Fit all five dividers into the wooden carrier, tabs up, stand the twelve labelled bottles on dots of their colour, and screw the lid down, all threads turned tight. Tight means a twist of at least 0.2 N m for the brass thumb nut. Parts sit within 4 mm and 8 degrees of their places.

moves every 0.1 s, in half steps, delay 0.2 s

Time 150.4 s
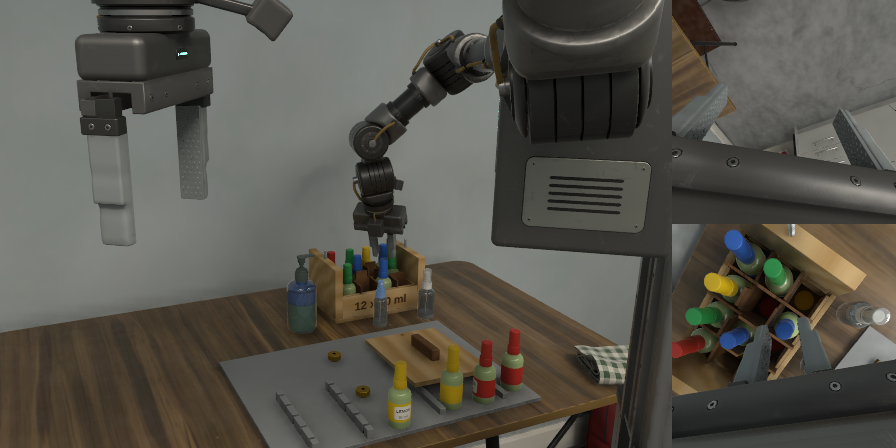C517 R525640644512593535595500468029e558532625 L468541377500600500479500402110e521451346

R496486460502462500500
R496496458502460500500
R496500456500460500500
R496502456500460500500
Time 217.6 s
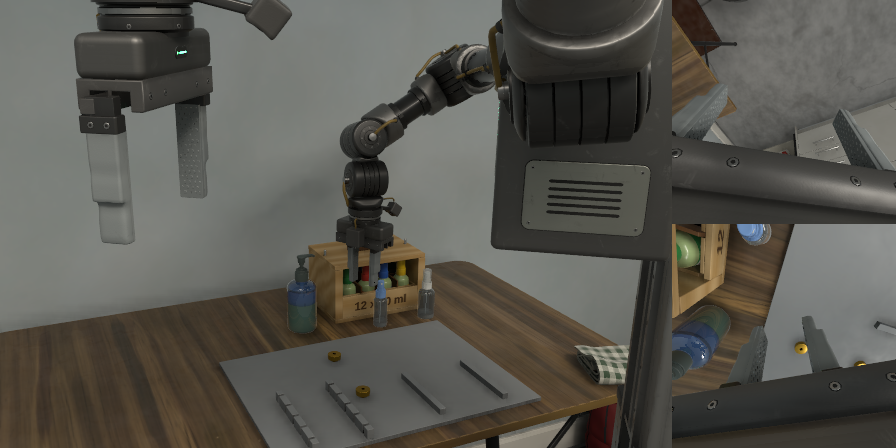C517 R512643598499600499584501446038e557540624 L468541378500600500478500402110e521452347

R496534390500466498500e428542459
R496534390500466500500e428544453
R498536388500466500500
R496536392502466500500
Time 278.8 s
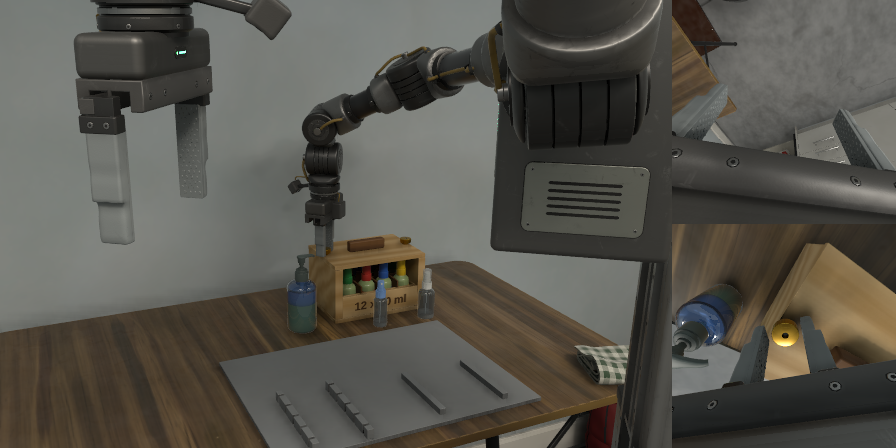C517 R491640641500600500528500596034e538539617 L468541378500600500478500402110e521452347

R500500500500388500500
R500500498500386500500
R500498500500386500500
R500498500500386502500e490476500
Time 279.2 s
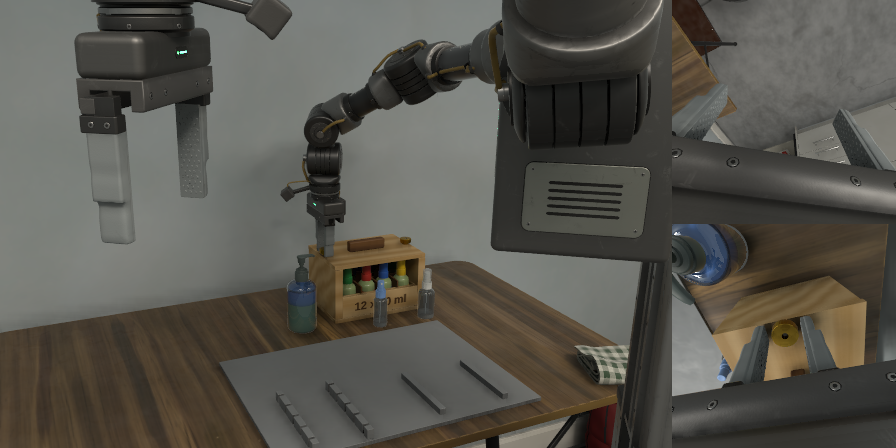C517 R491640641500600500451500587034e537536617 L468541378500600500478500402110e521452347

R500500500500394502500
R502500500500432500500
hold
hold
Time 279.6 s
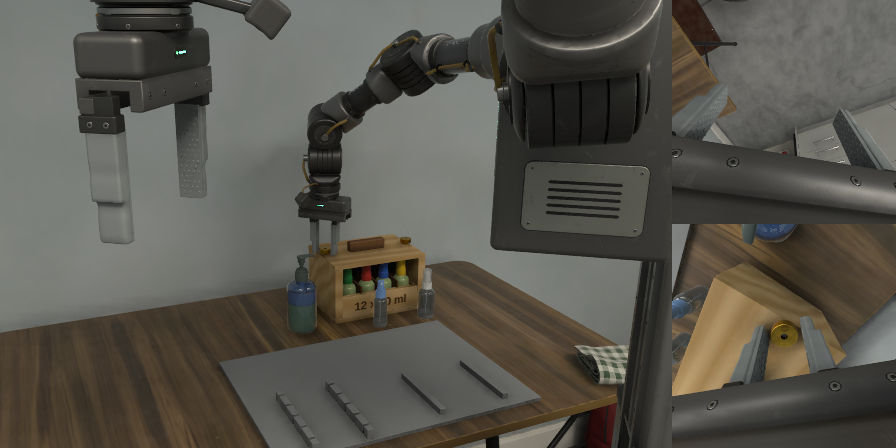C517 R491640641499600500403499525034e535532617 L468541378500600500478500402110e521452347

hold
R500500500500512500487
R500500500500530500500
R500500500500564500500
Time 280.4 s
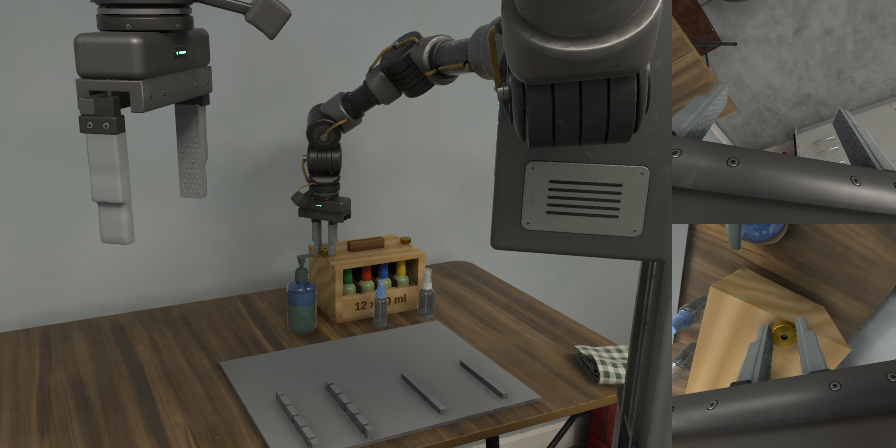C517 R491640641500600500415500553025e536533617 L468541378500600500478500402110e521452347

R502500500500616500500
R502500498500618500500
R502500498500616500500
R502500498500618500500
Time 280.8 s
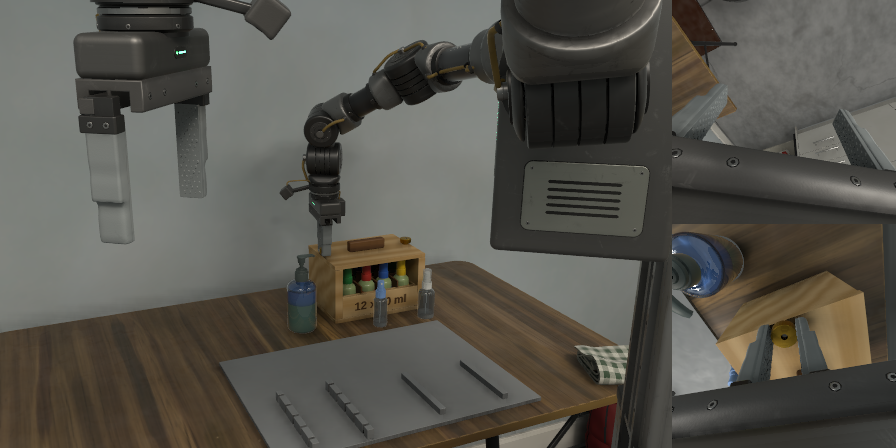C517 R491640641499600500482500598025e538537617 L468541378500600500478500402110e521452347

R502500496500616500500
R502500496498616500500
R502500496498616500500
R502500494498616500500
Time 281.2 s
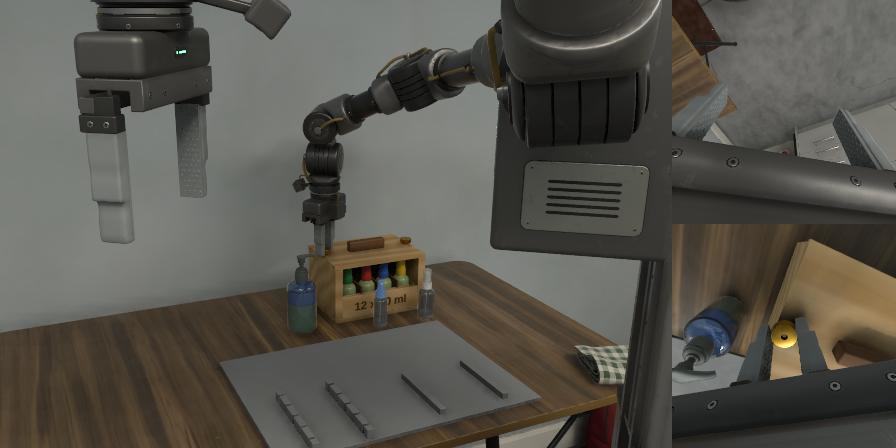C517 R491640641499600500561500579025e539541617 L468540378500600500478500402110e521452347

R500500494498616500500
R500500494498616500500
R500500494498616500500
R498500494498616500500
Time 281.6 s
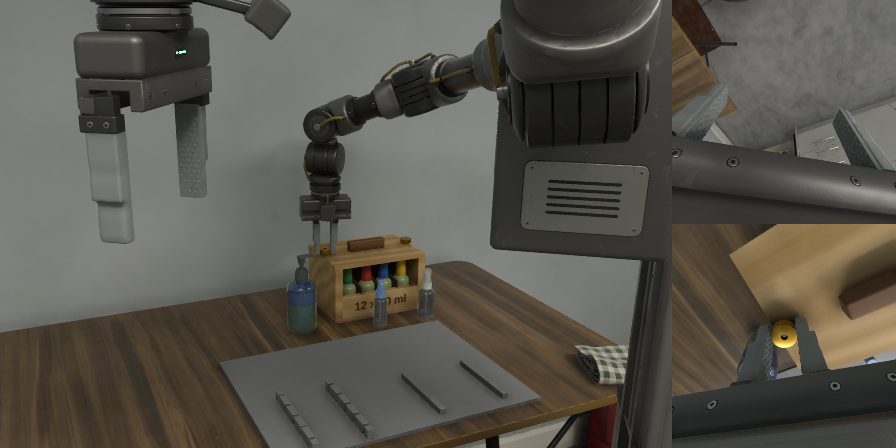C517 R491640642499600500600501508025e540544616 L468540378500600500478500402110e521452347

R498500494498616500500
R498500494498616500500
R496500494498616500500e498508496
R496500496498616500500
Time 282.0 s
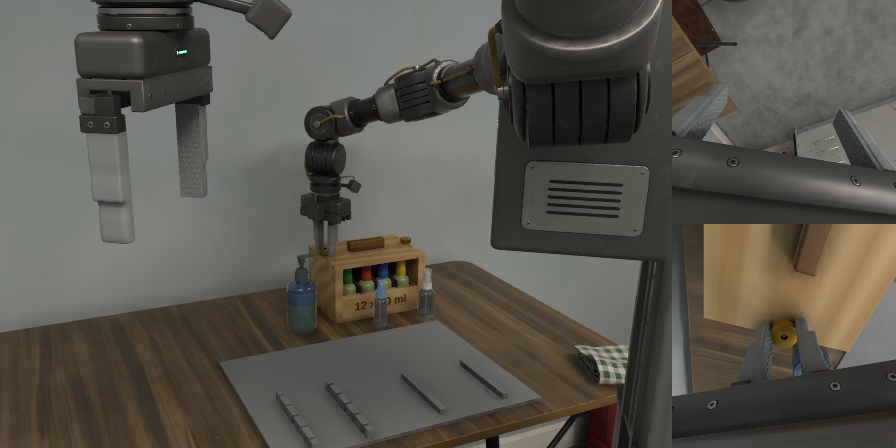C517 R491640641500600500573500432025e541547616 L468540378500600500478500402110e521452347

R496500496500616500500
R496500496500616500500
R496500498500618500500
R496500498500618502500
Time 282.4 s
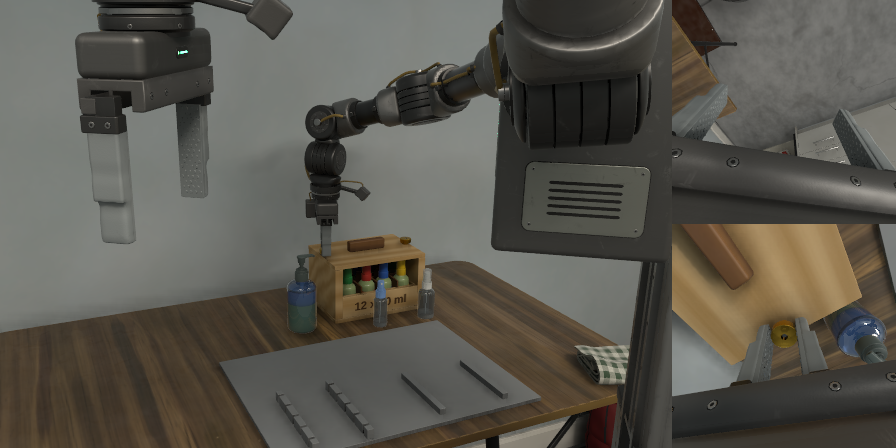C517 R491640641500600500499500400025e541550615 L468540378500600500478500402110e521452347

R496500498500616502500
R496500500500616502500
R496500500500610500500
R496500500500570500500
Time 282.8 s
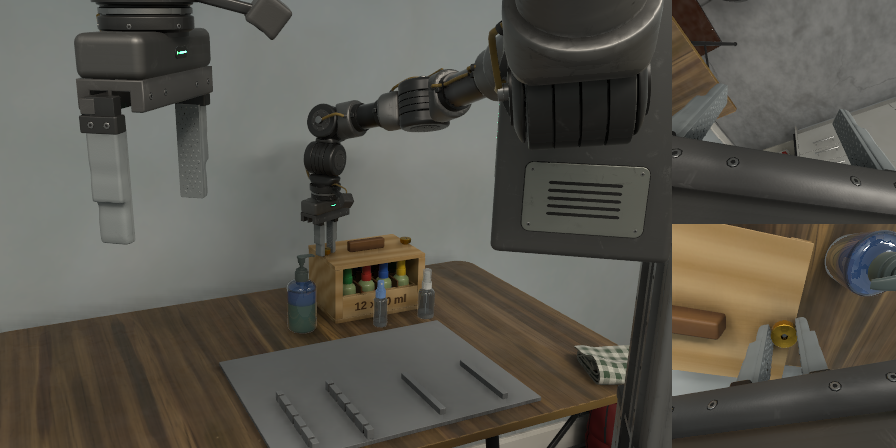C517 R491640641500600500426500433025e541553614 L468541378500600500478500402110e521452347

R496500500500528502500
hold
hold
R498500500500488500510
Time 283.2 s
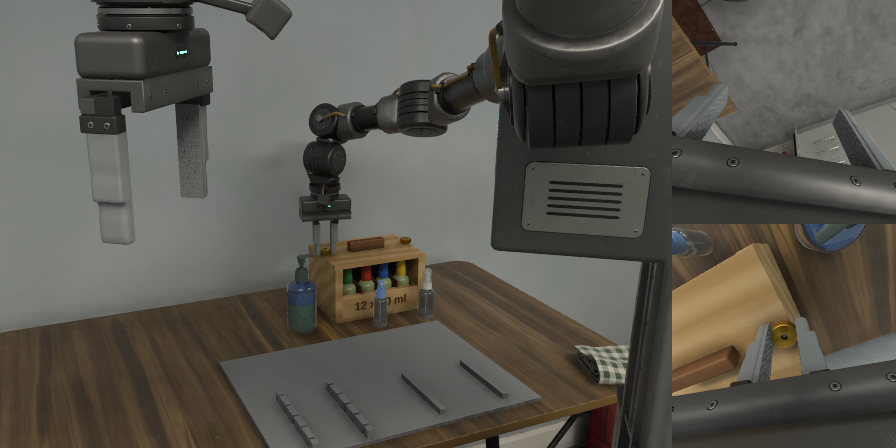C517 R491640641500600500402500479025e541554613 L468541378500600500478500402110e521452347

R498500500500472500500
R498500500500438502500
R500500500500408502500
R502500502500394500500
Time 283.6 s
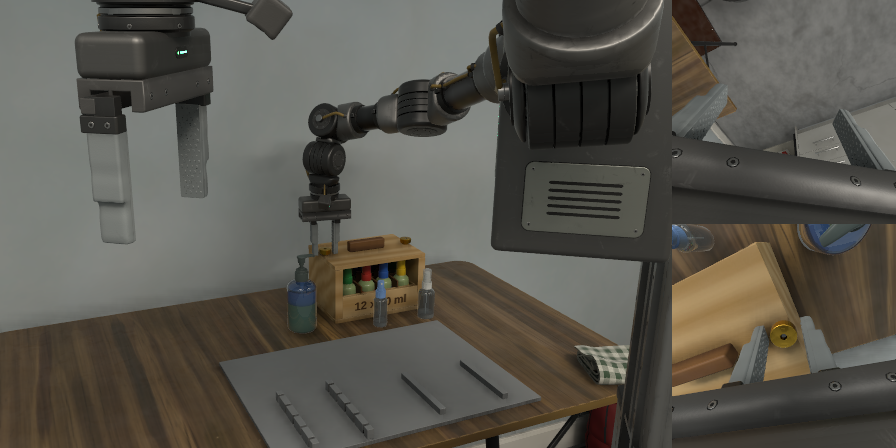C517 R491640641500600500404500471035e541554613 L468541378500600500478500402110e521452347

R502500502500392500500
R500498500500390500500
R500500500500392500500e502482504
R500500500500392500500
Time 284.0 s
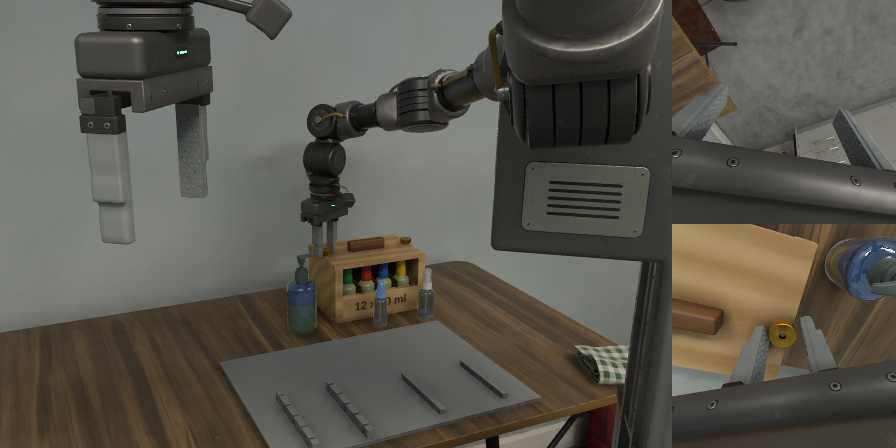C517 R491640641500600500446500416035e541552614 L468541378500600500478500402110e521452347

R500500500500390500500
R500500498500390500500
R500500500500390500500
R500498500500390502500
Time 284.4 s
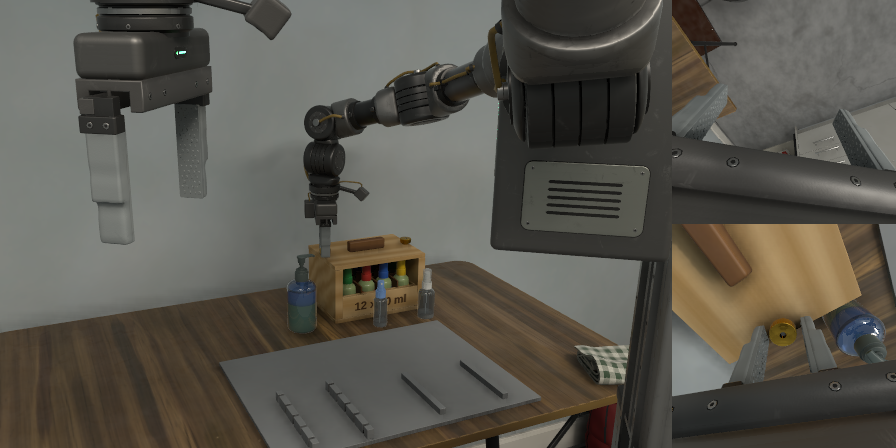C517 R491640641500600500520500402035e540549615 L468541378500600500478500402110e521452347

R500498500500392500500
R500500500500392500500
R500500500500390500500
R502500500500390502500
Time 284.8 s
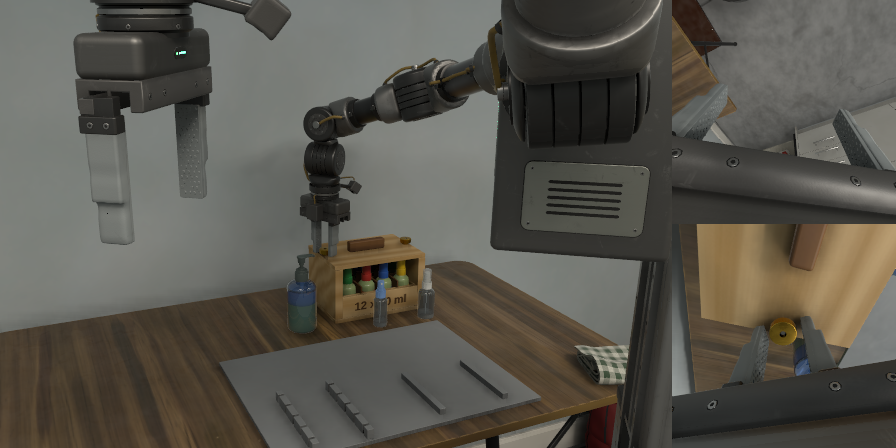C517 R491640641500600500583500445035e540547616 L468541378500600500478500402110e521452347

R500498500500390502500
R500500500500392500500
R500500500500392500500
R500500500500392500500
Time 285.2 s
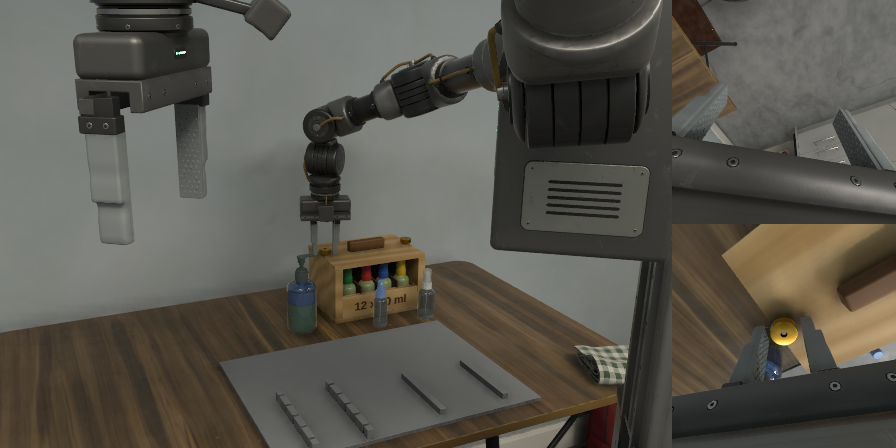C517 R491640641499600500598501520035e540544616 L468541378500600500478500402110e521452347

R500498500500392500500e494478502
R500500500500390502500
R500500500500390502500
R500500500500390500500
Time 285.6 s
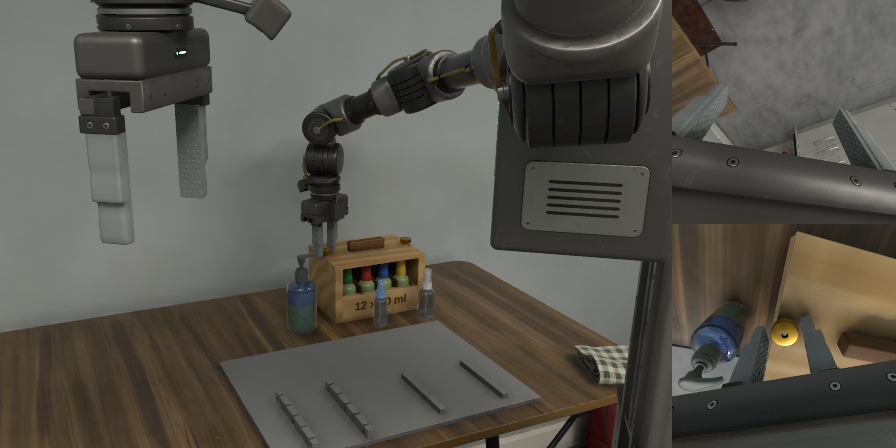C517 R491640641500600500556500583035e538541616 L468541378500600500478500402110e521452347

R500498498500392500500
R500500500500392500500
R500500500500392500500
R500500500500390502500
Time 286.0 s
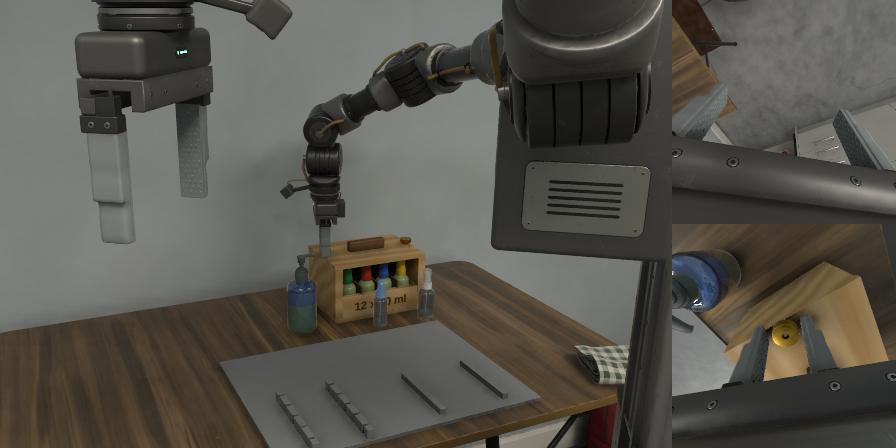C517 R491640641500600500480500598035e537537617 L468540378500600500478500402110e521452347

R502500500500390500500
R502500500500392500500
R500498500500398500500
R500500500500434500500
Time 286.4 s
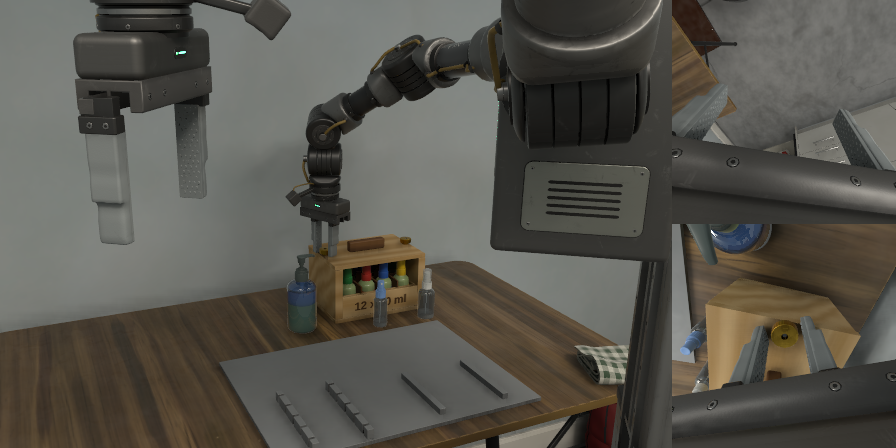C517 R491640641500600500417500556035e536534617 L468541378500600500478500402110e521452347

hold
R500500500500496500500
hold
hold
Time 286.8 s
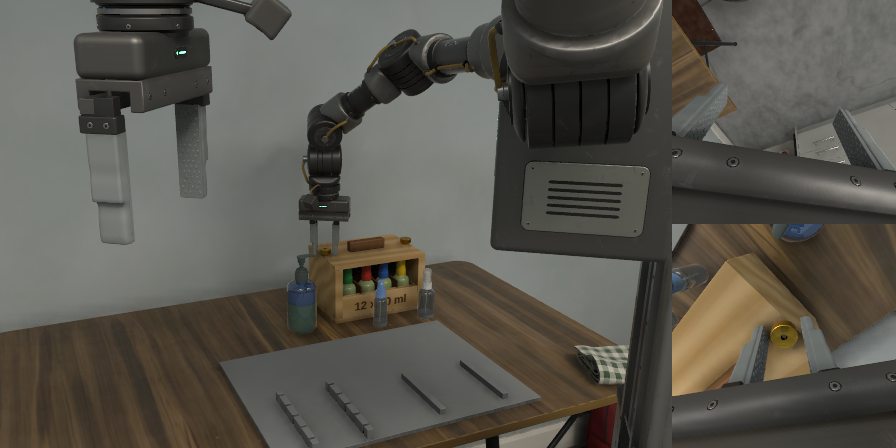C517 R491640641500600500401500511035e534532616 L468541378500600500478500402110e521452347

hold
R500500498500512500486
R500500498500530500500
R500500500500564500500
R500500502500596500500
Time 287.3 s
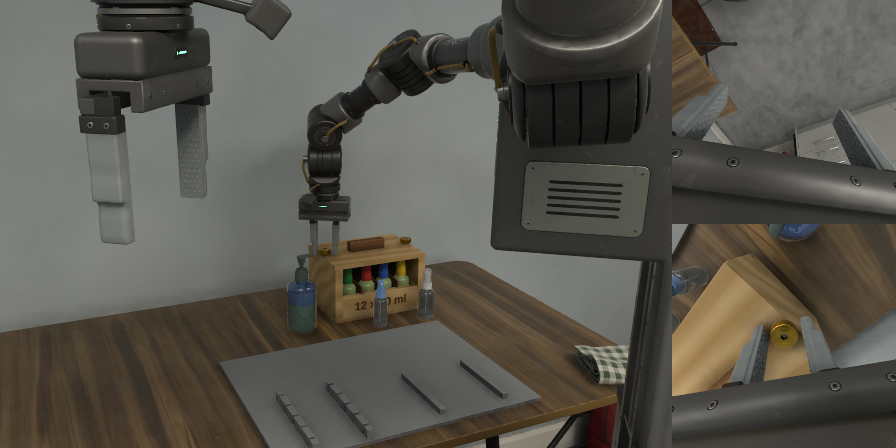C517 R491640641500600500401500516035e535532616 L468541378500600500478500402110e521452347

R500500500500612500500
R500500500500616500500
R502500500500616500495
R502500500500616500500
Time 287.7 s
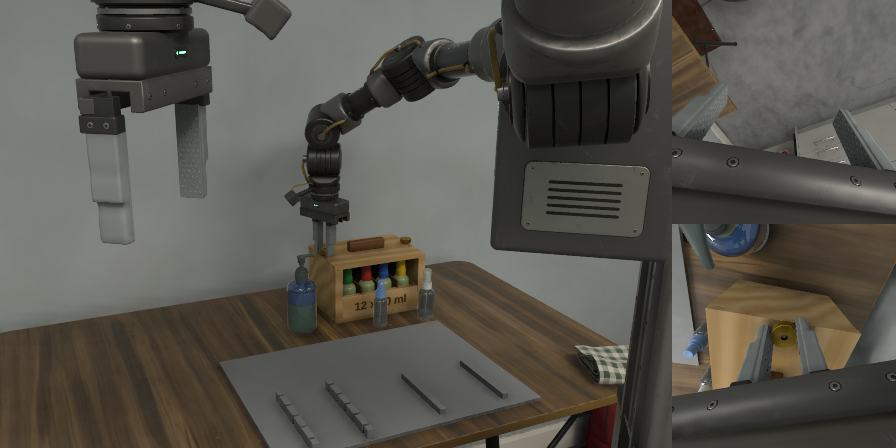C517 R491640641500600500433500574025e536535617 L468541378500600500478500402110e521452347

R502500498500616500500
R502500498500616500500
R502500498500616500500
R502500496500618500500
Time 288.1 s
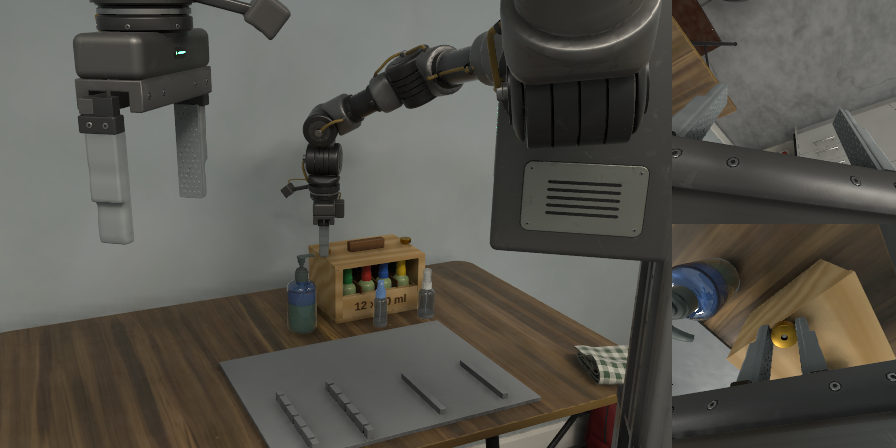C517 R490640641499600500509500600025e538538617 L468541378500600500478500402110e521452347

R502500496500618500500
R502500496498616500500
R502500494498616500500e502510498
R502500494498616500500
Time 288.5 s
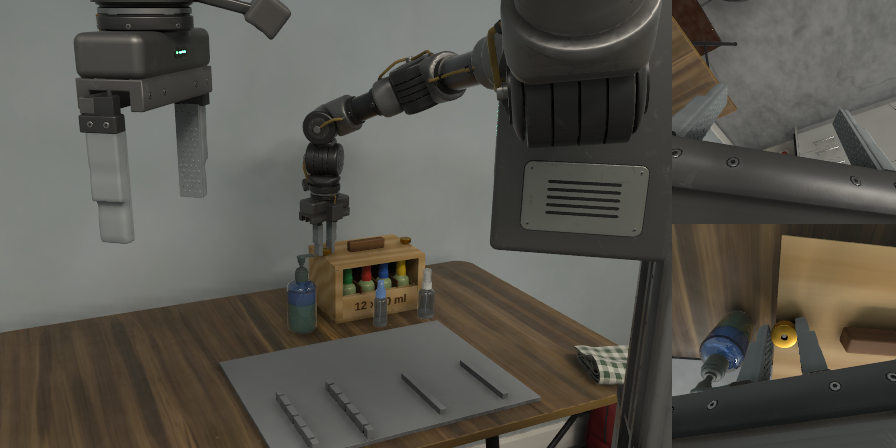C517 R491640641499600501580500560025e539542617 L468541378500600500478500402110e521452347

R500500494498616500500
R500500494498616500500
R498500494498616500500
R498500494498616500500
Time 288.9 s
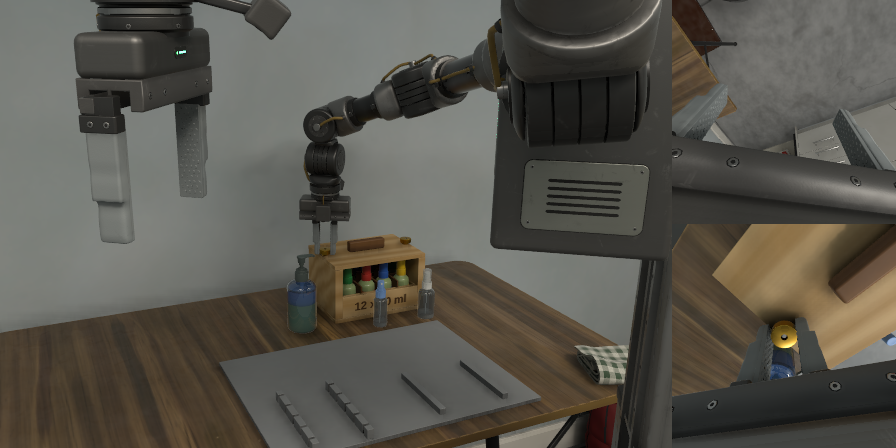C517 R491640642499600500598501480025e540544616 L468541378500600500478500402110e521452347

R498500494498616500500
R496500494498616500500
R496500496500616500500
R496500496500616500500
